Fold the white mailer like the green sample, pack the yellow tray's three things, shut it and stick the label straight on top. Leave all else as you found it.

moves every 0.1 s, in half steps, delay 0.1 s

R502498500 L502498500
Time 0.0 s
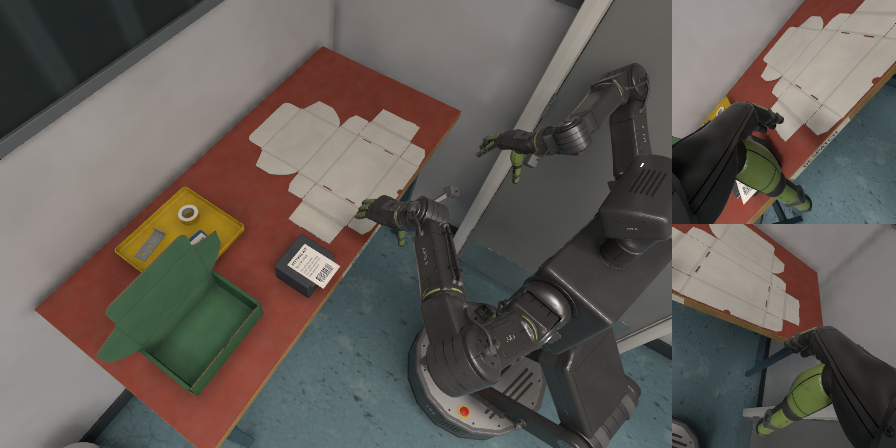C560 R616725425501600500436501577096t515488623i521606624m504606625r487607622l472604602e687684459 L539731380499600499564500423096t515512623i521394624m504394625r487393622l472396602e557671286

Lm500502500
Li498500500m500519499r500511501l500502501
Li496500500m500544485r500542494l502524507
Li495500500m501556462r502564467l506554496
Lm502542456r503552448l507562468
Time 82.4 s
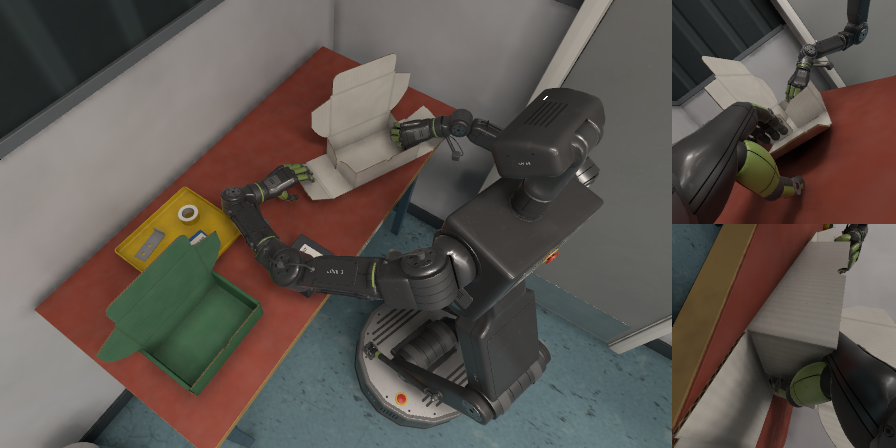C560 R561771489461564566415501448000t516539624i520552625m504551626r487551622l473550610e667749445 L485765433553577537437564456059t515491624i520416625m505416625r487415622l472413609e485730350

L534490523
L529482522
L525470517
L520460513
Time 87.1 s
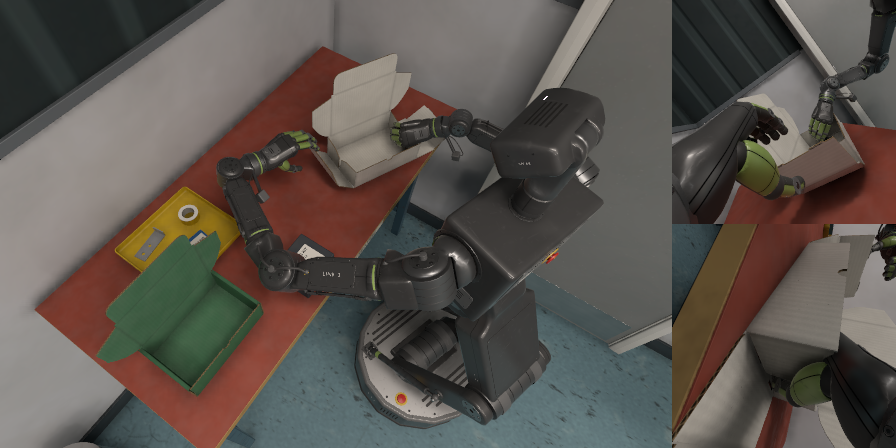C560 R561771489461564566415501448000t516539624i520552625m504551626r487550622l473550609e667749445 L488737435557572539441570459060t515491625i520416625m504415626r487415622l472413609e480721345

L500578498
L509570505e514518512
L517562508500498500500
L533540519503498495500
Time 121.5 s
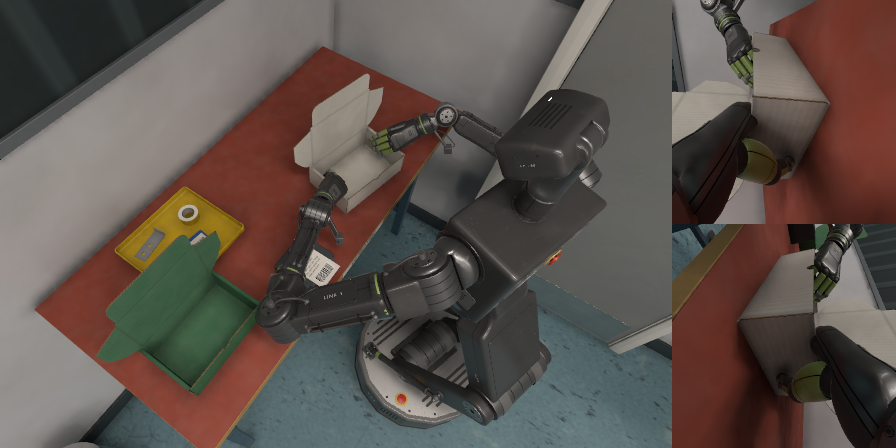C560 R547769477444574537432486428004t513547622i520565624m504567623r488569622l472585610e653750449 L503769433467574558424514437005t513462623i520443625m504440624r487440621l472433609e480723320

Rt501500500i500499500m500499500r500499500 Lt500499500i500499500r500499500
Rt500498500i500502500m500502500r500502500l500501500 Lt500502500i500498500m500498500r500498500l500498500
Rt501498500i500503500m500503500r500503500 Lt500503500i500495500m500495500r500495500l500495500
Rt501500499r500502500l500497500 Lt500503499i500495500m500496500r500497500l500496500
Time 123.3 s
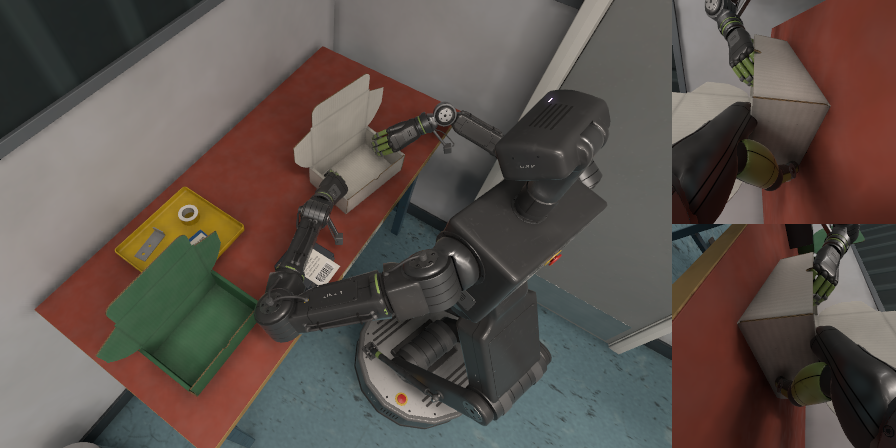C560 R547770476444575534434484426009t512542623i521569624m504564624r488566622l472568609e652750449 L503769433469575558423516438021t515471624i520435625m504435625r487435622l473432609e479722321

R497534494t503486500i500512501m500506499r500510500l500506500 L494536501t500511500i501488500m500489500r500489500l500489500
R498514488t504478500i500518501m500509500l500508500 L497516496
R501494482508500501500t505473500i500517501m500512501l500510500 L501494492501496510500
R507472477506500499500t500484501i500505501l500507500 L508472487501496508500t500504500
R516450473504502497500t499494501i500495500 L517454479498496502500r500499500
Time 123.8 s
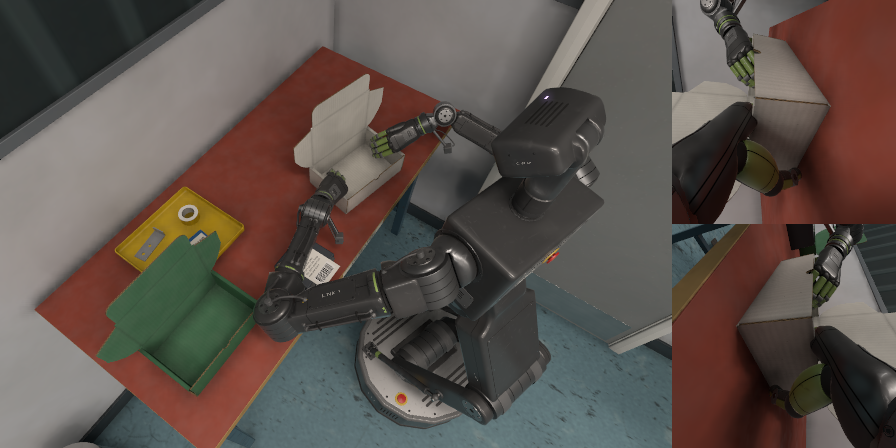C560 R547769474445576535434486426045t517520623i521586625m504574624r488576622l473576609e654749450 L503768432467576556423513437043t515482624i521424625m504424625r487424622l473422609e480722319

R524442470499502494500i500490500 L524444472494496499500
R528442472492506489500m500501501 L524440472489494494500
R525436480486510486500 L519436475486490488500
R523432489482514484500 L513432478483484482500
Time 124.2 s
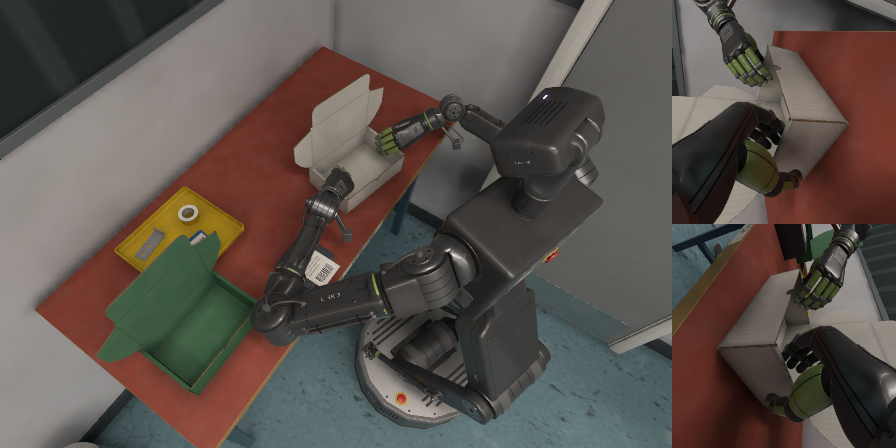C560 R552757468451581534431488429044t516517624i521577625m504577625r488576622l473579609e656745454 L508756426468580550426512433044t515483624i521423625m504424625r487424622l473421609e478718317

R521432493480518485500 L507430479483482478500
R521432495478520485500 L505432479483480478500
R521430495477520483500 L505432479483480478500
R518446495482516486500 L506446483485484482500
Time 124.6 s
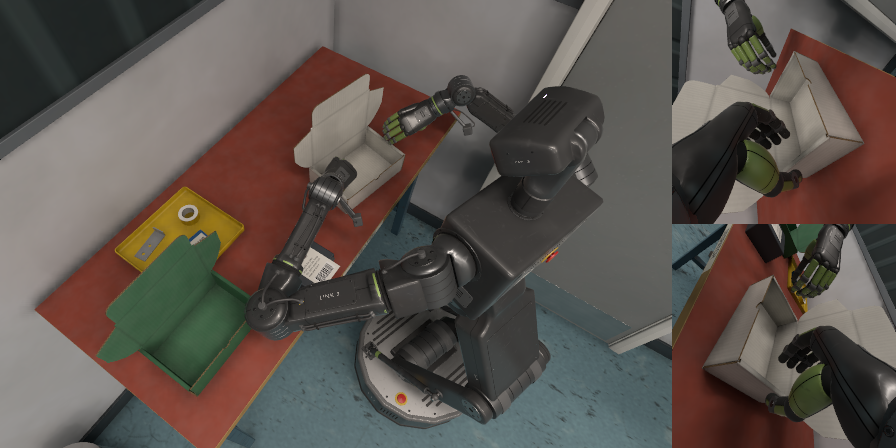C560 R556745467464589527422487439044t516518624i521576625m504577626r488576622l473579609e654739459 L509744422474589537437513424044t515483624i521423625m504424625r487424622l473421609e477713318

R510474497 L503474492
R504494497498502498500 L502494498
hold
hold
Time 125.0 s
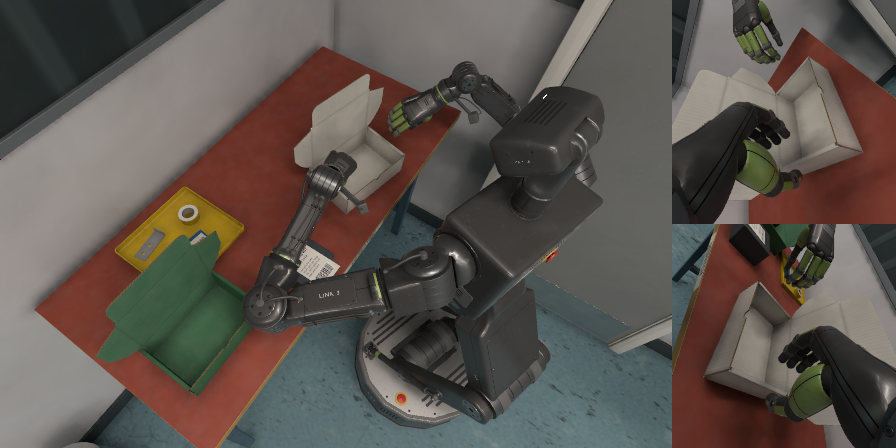C560 R559738467471593522417487446044t516518624i521576625m504577626r488576622l473579609e652735462 L510737420479593529444513418044t515483624i521423625m504424625r487424622l473421609e476710319

hold
hold
R501500496 L500498498
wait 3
Lt500501500i500499501
Lt500507501i500492502m500495501r500505498l500501500
Lt500517501i501481501m501485501r501520487l502516497
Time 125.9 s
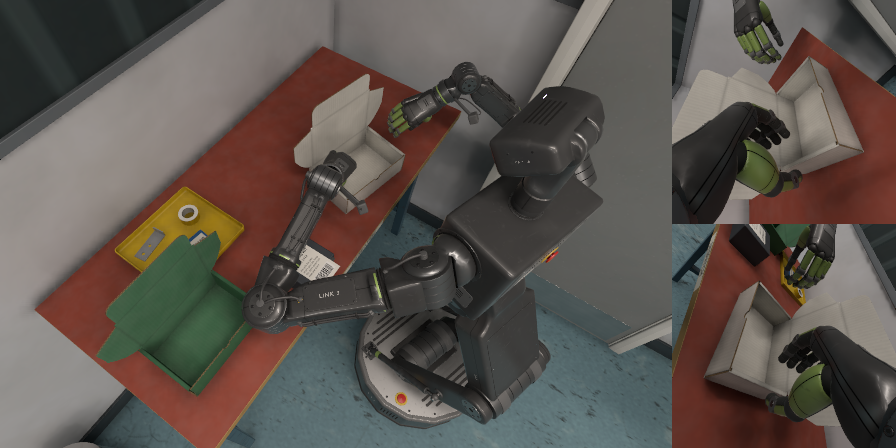C560 R559738466471593522417487446044t516518624i521576625m504577626r488576622l473579609e652736462 L509737420479593530444513418045t515483625i521422626m504424625r487424622l473421609e476710319

Lt500525499i502479499m502476500r502536464l505532484
Lt500523498i502480498m502476499r502530455l506537463
Lm502484499r502514460l504524458
Li501494499r501502478l501507471
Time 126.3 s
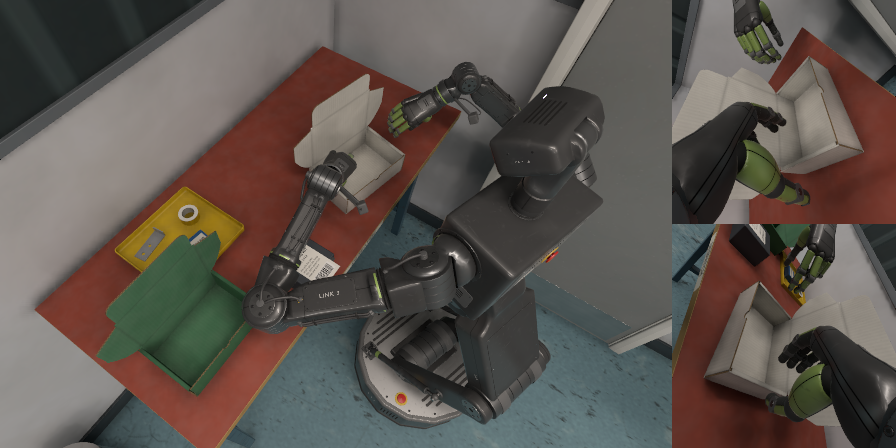C560 R559738466471593522417487446044t516518624i521576625m504577626r488576622l473579609e652736462 L509737420479593530444513418096t515510623i524396625m506396626r490461575l479461575e476710319

Ll501500488
hold
L502498498r500500499l501500498
Rt499499501i501501501 Ll500500498
Rt499493502i501509502m500504501r500495498l500499500
Rt499483501i502517501m501514501r500480487l502484497 Ll500500498
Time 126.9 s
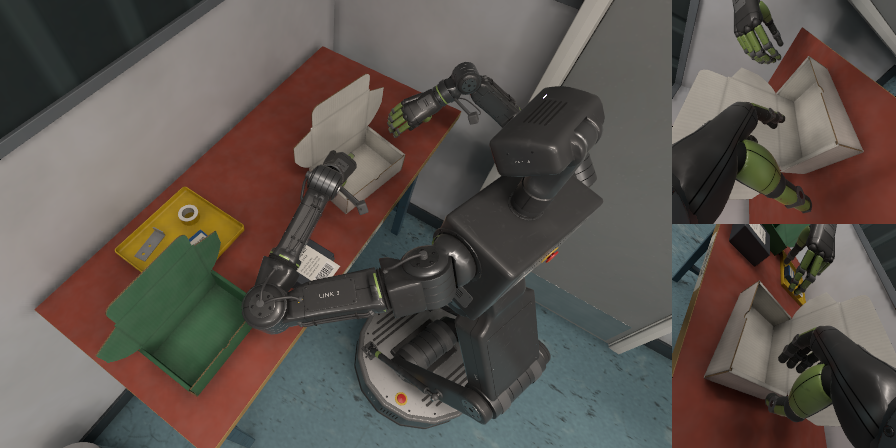C560 R559738466471593522417487446045t515517624i521577625m504577626r488576622l473579609e652736462 L509737419479593530444513418096t515512623i524394624m507394626r490460566l479461562e476710319

Rt500475499i502525498m502524500r502464464l506465482
Rt500477497i502518498m502524499r502470455l506462460
Rm501516498r502486460l503477457 Ll500500499
Ri501505499
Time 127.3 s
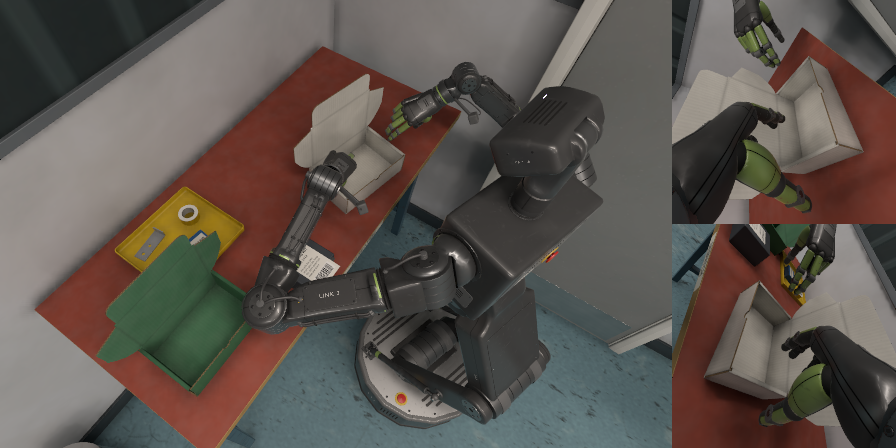C560 R559738466471593522417487446092t515493625i523601625m506599626r489542589l478544591e652736462 L509737419479593530444513418096t515512623i524394624m507394626r490460566l479461560e476710319

Rl500501490
Rm500501500l501500498
Rr500500498l501500498
hold
Rr500500499
Rl500500499
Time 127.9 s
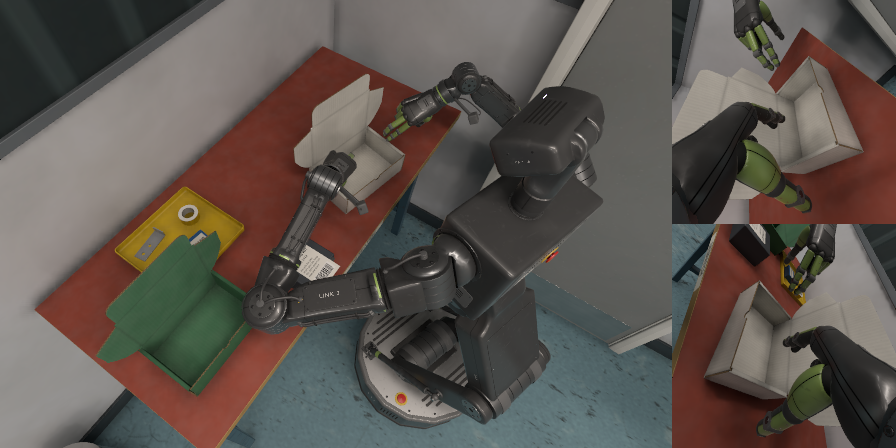C560 R559738466471593522417487446096t515488623i524606624m506606625r490540566l479538561e652736462 L509737419479593530444513418096t515512623i524394624m507394626r490460566l479461560e476710319

hold
R505494495500498500500t500511502i500494501m500493500l500501499 Lt500495501i500505501m500506499
R517480479500490500500t500517502i500488501m500487500l500501499 Lt500488501i500512501m500512499
R531464463500482500500t500516501i500488500m500487500 Lt500488501i500513501m500511500
R540456456500478500500t500511500i500493499m500487500e511488506 Lt500487500i500511499m500513500
R540456454500476500500t500510499i500492499m500488500e507488507 Lt500488500i500511500m500513500
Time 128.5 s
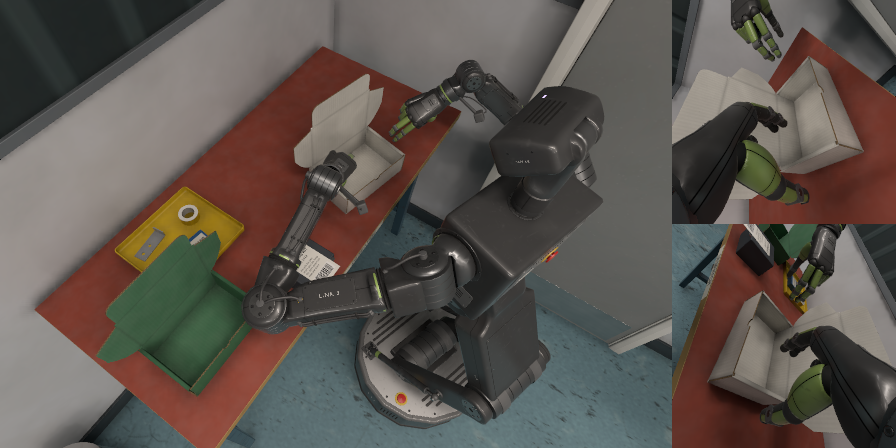C560 R563733461469593520422487439074t515504625i524592626m506594625r490540566l479539560e654733463 L509737420479593530444513418079t515501624i524407626m507405625r490460566l479461560e476710319

R538456454500476500500t500514500i500488500m500488500e505486507 Lt500487500i500511500m500512500
R536458458500478500500t500514500i500488500m500488500 Lt500487500i500513500m500512500
R523476474500486500500t500511500i500488500m500488500 Lt500488500i500511500m500511500
R508492489t501501500i500499500m500499500 Lt501496500i500501500m500502500r500500499
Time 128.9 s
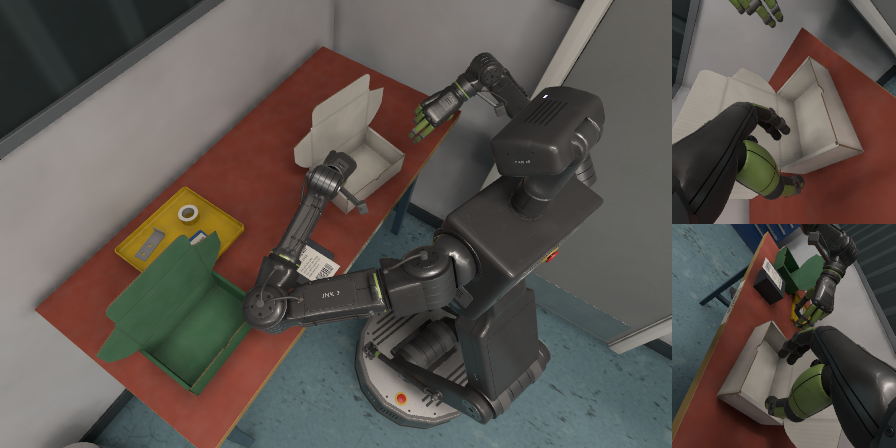C560 R570725452466593515433487427046t515518624i524580625m506579625r490540566l479539560e656731464 L509737419479593530444513418049t515485624i524422625m506421625r490460566l479461560e476710319

R502498498t501512497i499492499m500494498r500500498l500500498 Lt500499500i500503500m500504500
Rt501500500i500498500m500499500r499500500l501500500 Lt500501500m500501500
Rt501514497i499491499m500491498r500500498l500500499 Lt500494499i499506499m500505499r500499499l500500499
Rt499496501i500498500m500498501r500500501l500500501 Lt500497500i500502500m500501500r500500501l501500500
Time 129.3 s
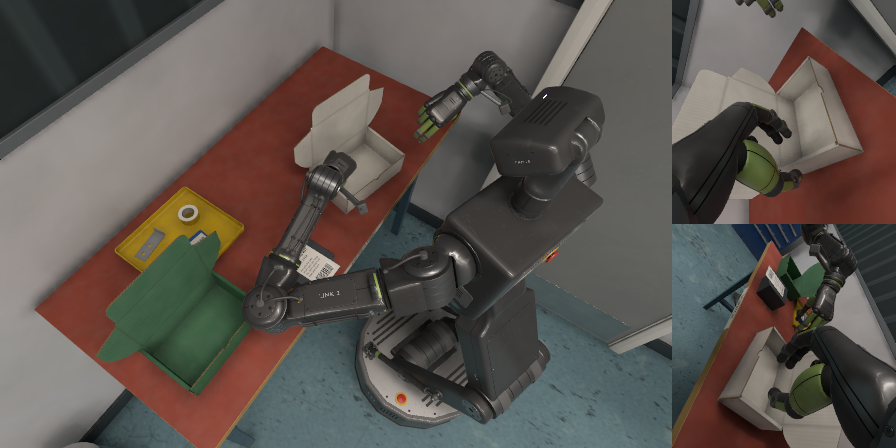C560 R571724452466593514434487426033t516526623i523574625m506573624r490540565l479539559e656731464 L509737420479593530444513418042t515483624i524425625m506425625r490460566l479461560e476710319

R502498498t500508498i500495499m500497499r500500499l500500499 Lt500494500i500503500m500503500r500499500
Rt499493502i501501501m500502502r500500501l500500501 Lt500501500i500499500m500499500r500500501l500500501
Rm500501501r500500501 L502498498t500501500i500499500
Lm500499500
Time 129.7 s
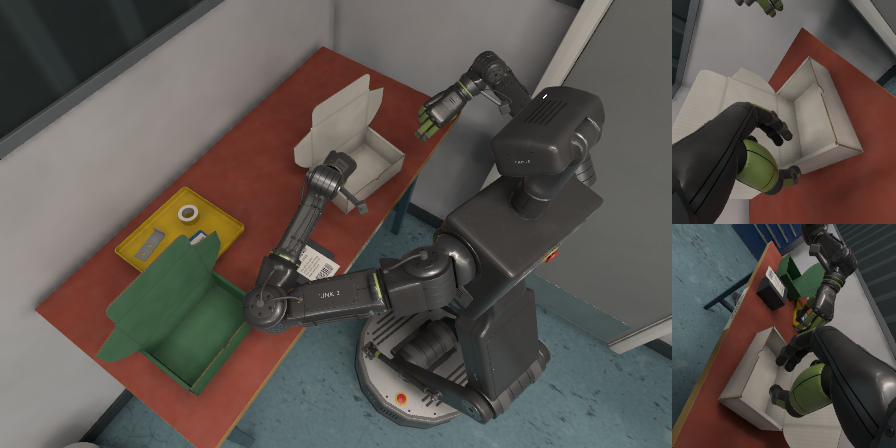C560 R571724452466593514434487426029t515527624i524570625m506571625r490540565l478539559e656731464 L509737419479593530444513418035t515478624i524428625m506427625r490460566l479461560e476710319

hold
L502498498
B500502502
B502507510
B505516522
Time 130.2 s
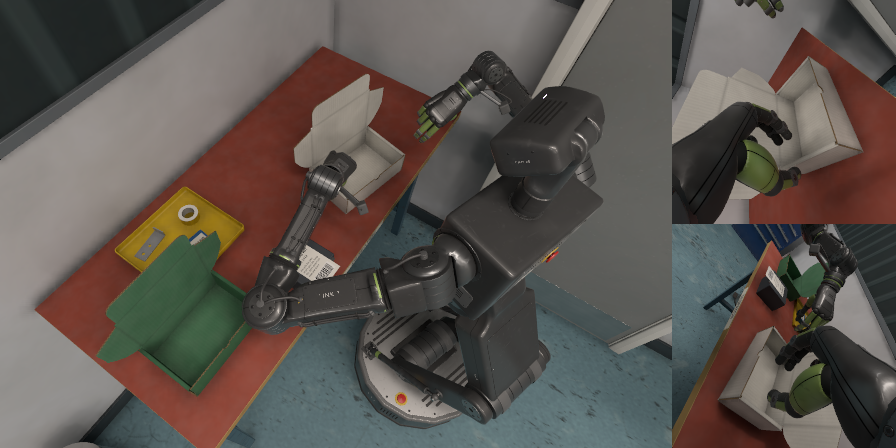C560 R570724452466593514434487426034t515523625i524572626m506571625r490540566l478539560e655731464 L509737419479593529444513418038t515479624i524427625m506427625r490460566l478461560e476710318

B507525534
B509533544
B511540554
B512546562
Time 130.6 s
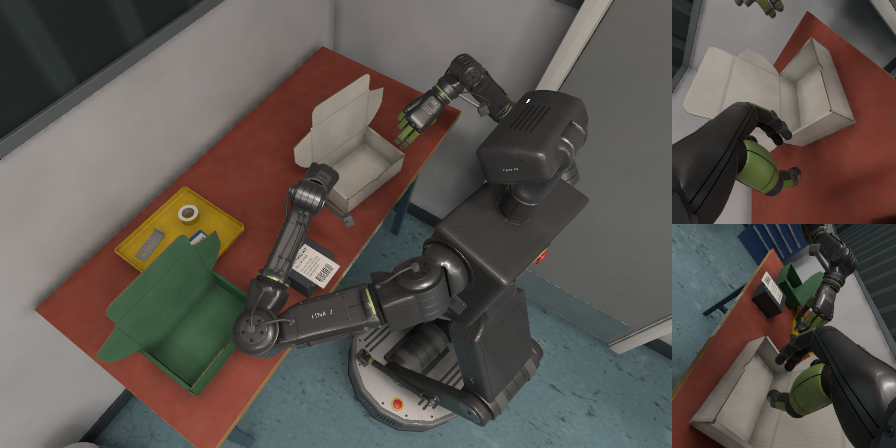C560 R553725445465593511441487420034t515523625i524572626m506571625r490540566l478539560e635731465 L495737407476593527451513413038t515479624i524427625m506427625r490460566l478461560e471710302

B513551569
B513555573
B514557577
B514558579
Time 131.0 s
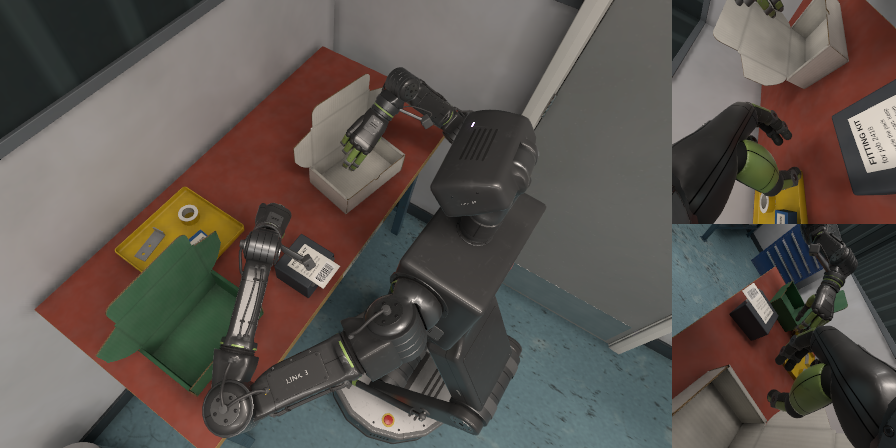C560 R511725420463593502461487409034t515523625i524572626m506571625r490540566l478539560e581731457 L463737369470593521473513405038t515479624i524427625m506427625r490460566l478461560e463710257

B514558579
B513557576
B513554572
B512550567
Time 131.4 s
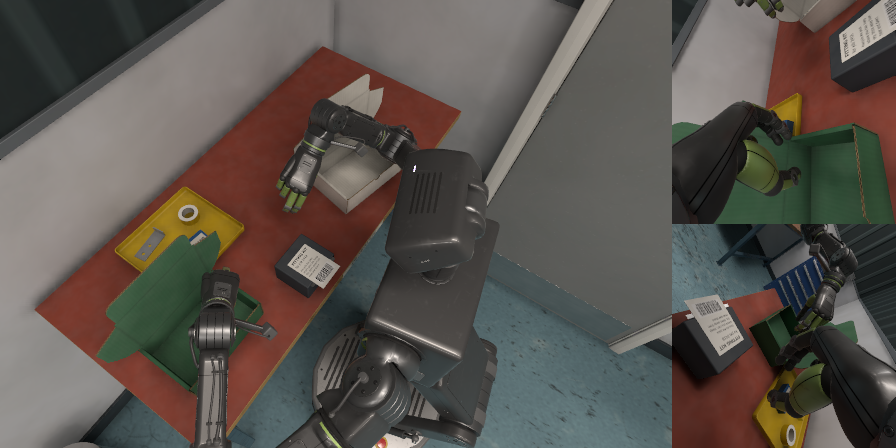C560 R475725384464593494483487402034t515523625i524572626m506571625r490540566l478539560e536731438 L441737325466593514495513401038t515479624i524427625m506427625r490460566l478461560e467710217

B511545560
B510538552
B508531542
B506523532
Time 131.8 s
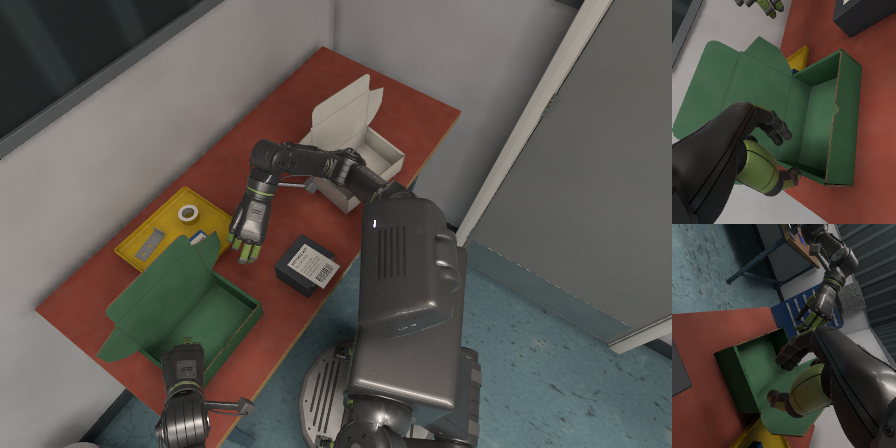C560 R455724353465593488500488401034t515523625i524572626m506571625r490540566l478539560e508731419 L432737288464593508513513402038t515479624i524427625m506427625r490460566l478461560e475710190

B504514520
B502506509
hold
hold
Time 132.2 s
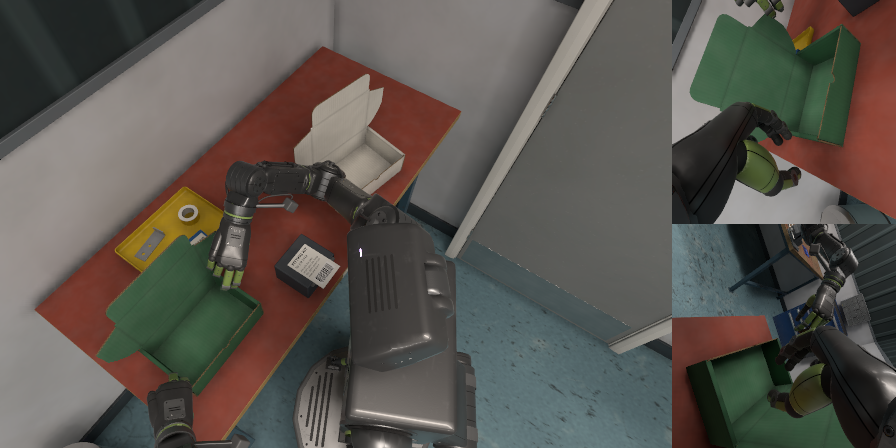C560 R450724344466593486505487401034t515523625i524572626m506571625r490540566l478539560e502731414 L430737278464593506518513402038t515479624i524427625m506427625r490460566l478461560e477710184

hold
hold
hold
L502498498
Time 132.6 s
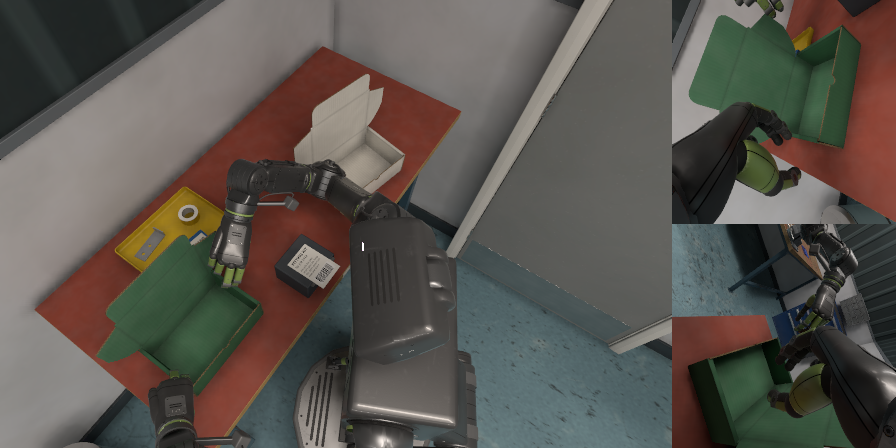C560 R451724345466593486505487401034t515523625i524572626m506571625r490540566l478539560e502731414 L430737279464593506518513402038t515479624i524427625m506427625r490460566l478461560e477710184

hold
hold
R498480543502506500500
R492462582504512499500
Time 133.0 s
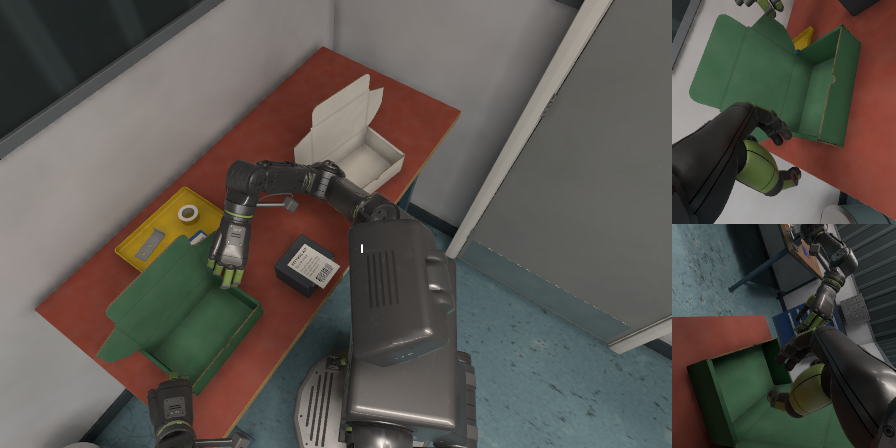C560 R451724345466593486505487401034t515523625i524572626m506571625r490540566l478539560e502731414 L430737279464593506518513402038t515479624i524427625m506427625r490460566l478461560e477710184

R490452598504516499500
R492454598504516499500
R492454598504516499500
R488456597504514499500
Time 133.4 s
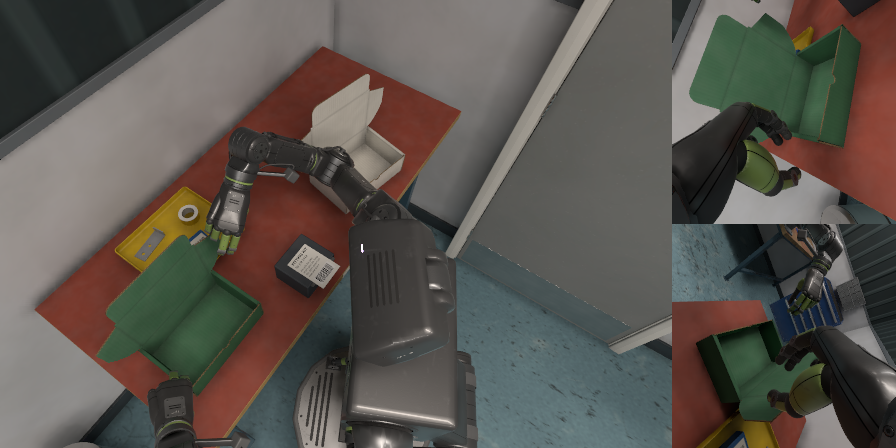C560 R448716364465593492495490401034t515523625i524572626m506571625r490540566l478539560e508723421 L430737279464593506518513402038t515479624i524427625m506427625r490460566l478461560e477710184

R479464590504516499500
R465478580504518499500
R442512543506516499500
R422544505506512499500
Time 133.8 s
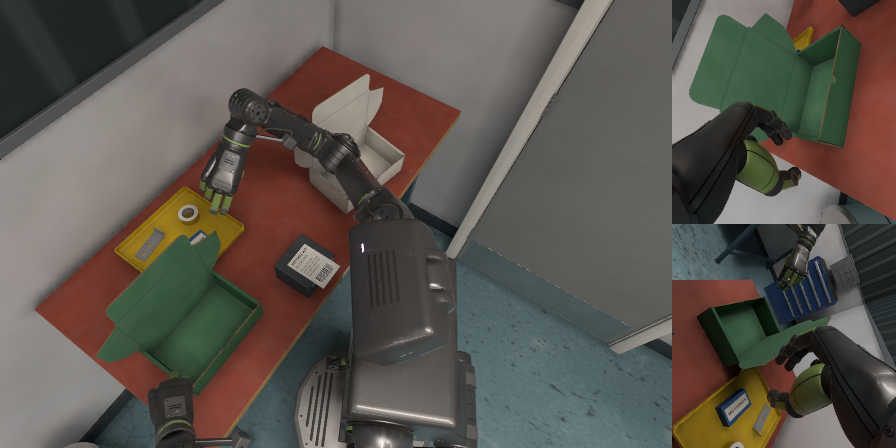C560 R442709386465594499481492402034t515523625i524572626m506571625r490540566l478539560e509716424 L430737279464593506518513402038t515479624i524427625m506427625r490460566l478461560e477710184

R413558482504510499500
R412560476504510499500
R414562480504510499500
R415564488502510502500
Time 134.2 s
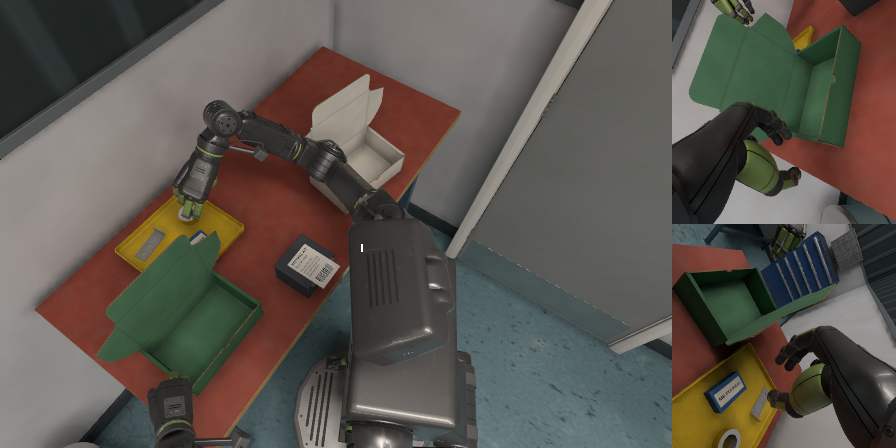C560 R425720384467594504474495403034t515522625i524572626m506571625r490540566l478539560e501720419 L430737279464593506518513402038t515479624i524427625m506427625r490460566l478461560e477710184

R419566502502512502500
R422568517504512501500
R425570525504510501500
R425570529502510502500
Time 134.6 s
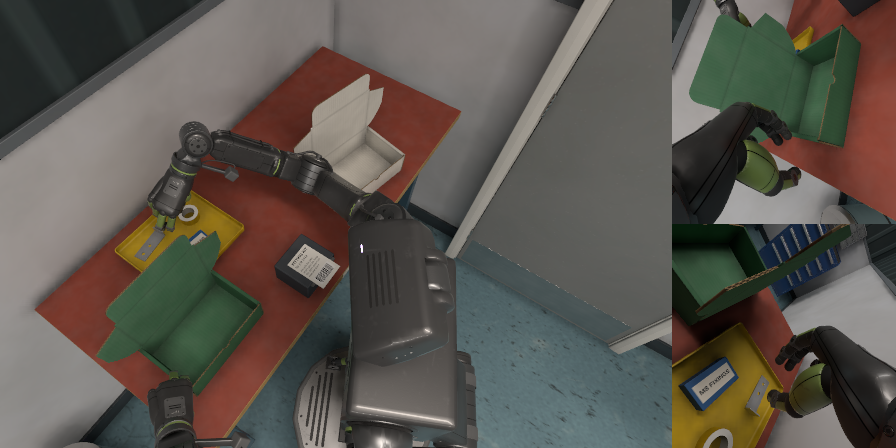C560 R405736386468594509466498406034t515522625i524572626m506571625r490540566l478539560e491723410 L430737279464593506518513402038t515479624i524427625m506427625r490460566l478461560e477710184

R426568531502510502500
R429568528504510501500
R442570520504508501500
R460568514502506502500
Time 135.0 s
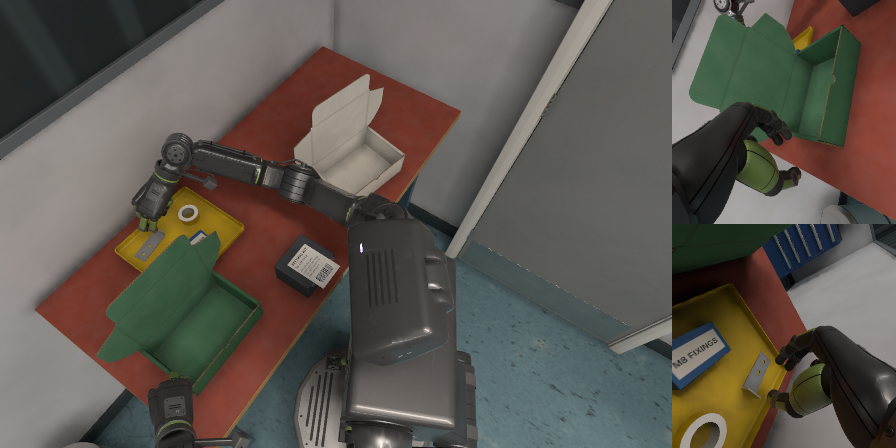C560 R392749393469594512460499408034t515522625i524572626m506571625r490540566l478539560e484722404 L430737279464593506518513402038t515479624i524427625m506427625r490460566l478461560e477710183

R481542507502504502500
R496514501
hold
hold
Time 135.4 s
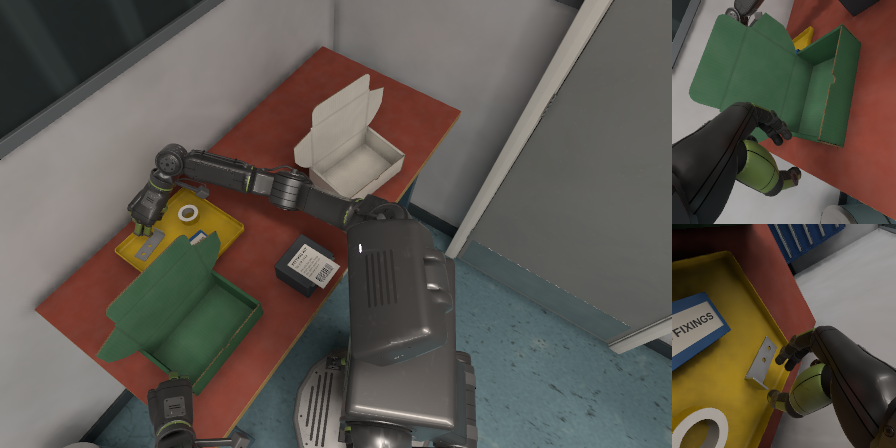C560 R386759395469594515457500410034t515522625i524572626m506571625r490540566l478539560e481723400 L430737279464593506518513402038t515479624i524427625m506427625r490460566l478461560e478710183

hold
hold
R500498498 L500500500
R500496498
hold
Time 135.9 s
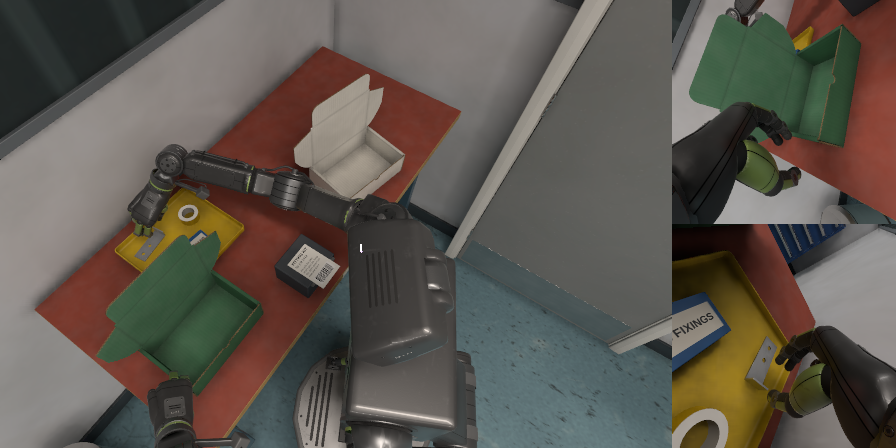C560 R386759395469594515457500410034t515522625i524572626m506571625r490540566l478539560e480723400 L430737279464593506518513402038t515479624i524427625m506427625r490460566l478461560e477710183

hold
hold
R503518504t500507500i500493500m500495500
R501538508500498500500
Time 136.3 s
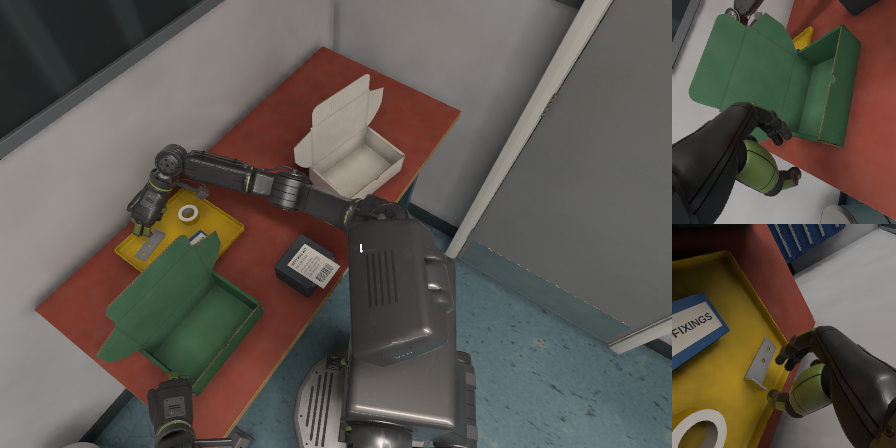C560 R386760395469594515457500410032t515523625i524570626m506570625r490540566l478539560e480723400 L430737279464593506518513402038t515479624i524427625m506427625r490460566l478461560e477710184

R501542508i500493500m500495500
R503532504t500505500i500493500m500495500
R504528501t500505500i500493500m500495500
R504524499t500505500i500493500m500495500
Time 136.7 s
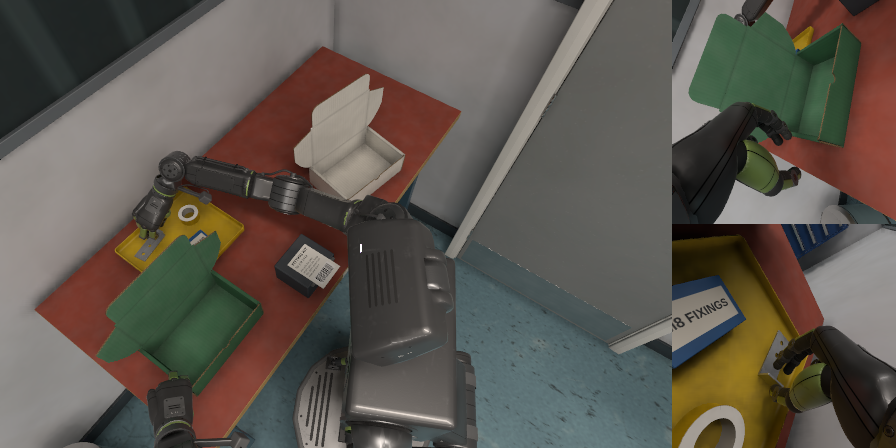C560 R386768396469594514458500409018t515530625i524562626m506564625r490540566l478539560e480724398 L430738279464593506518513402038t515479624i524427625m506427625r490460566l478461560e477710184

R502512500t500505500i500493500m500495500
Rt500505500i500493500m500495500 L502498498
Rt500506500i500493499m500495500
Rt500501500m500495500
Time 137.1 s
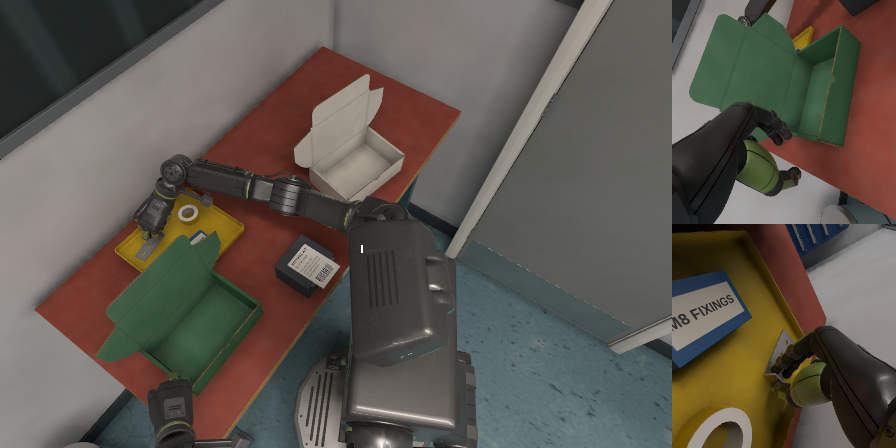C560 R386770396469594514458500409006t515535625i524554626m506558625r490540566l478539560e480725397 L430737278464593506518513402038t515479624i524427625m506427625r490460566l478461560e478710183

Rt500500499m500495500
Rm500495500 L502498502
Rt501517495i498494498m500495497r500500499l501500499
Rt503530489i496488495m499491494r500500497l501500497
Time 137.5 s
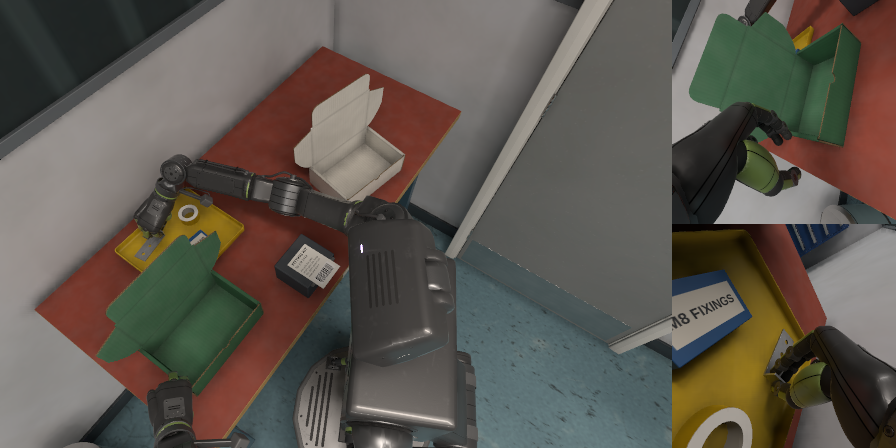C560 R385770396469594514458500409002t515535625i524551626m506552626r490540566l478539560e480725397 L430738278464593506518513402038t515479624i524427625m506427625r490460566l478461560e478710183

R504498501t505538482i495483492m499488491
R504472499m499487492r500500497l501500497
R504442499i495481491r500500497l501500497
R514420500t505530485i497482491m500487492
